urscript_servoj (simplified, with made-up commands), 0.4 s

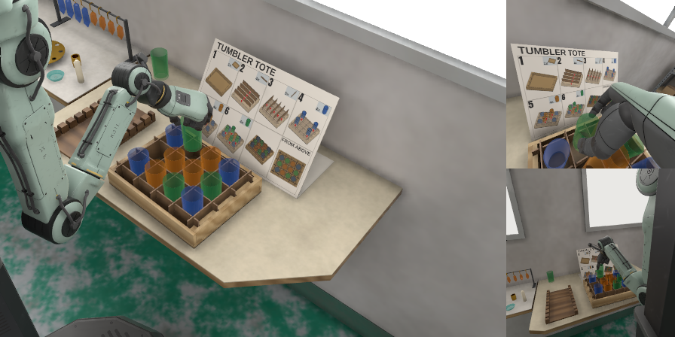R joints -27 -8 131 -22 -87 60, 494 148 183, 18 29 -94, 85 -53 0, 31, tips 19 21 148, 20 89 150, 8 54 76, -14 51 68. Torso joints 752. Base. Camera -59 -839 1160, 43 55 -72, 81 -58 3
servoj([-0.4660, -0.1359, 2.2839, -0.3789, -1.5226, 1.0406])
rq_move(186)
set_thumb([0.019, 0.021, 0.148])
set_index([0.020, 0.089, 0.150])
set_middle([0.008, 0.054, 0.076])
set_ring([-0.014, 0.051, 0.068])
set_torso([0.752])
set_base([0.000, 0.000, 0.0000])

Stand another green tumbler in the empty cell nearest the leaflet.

servoj([-0.4644, -0.1772, 2.2099, -0.3819, -1.4150, 1.0819])
rq_move(219)
set_thumb([0.020, 0.034, 0.146])
set_index([0.021, 0.076, 0.148])
set_base([0.000, 0.000, -0.0005])
